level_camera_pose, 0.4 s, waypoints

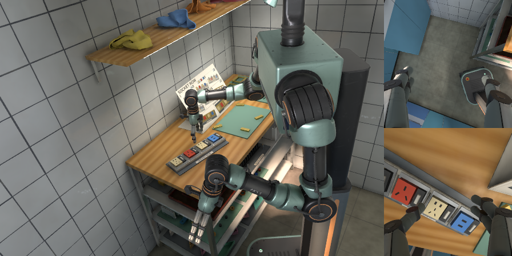R -112 924 1292, -1 100 1, 28 0 96, 88, tips 0 -53 146, 12 52 147, -12 52 147. L -83 795 614, -29 96 1, 38 11 92, 126, tips 0 75 145, 12 -74 147, -12 -74 147. Base. Camera 1011, -9 56 82, 99 15 0
R472731573499600501528500596088t500500500i500500500m500500500 L479699404471596501538511592126t500500500i500500500m500500500 B500500500

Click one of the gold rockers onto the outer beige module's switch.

R487731592500600501573500568089t500499500
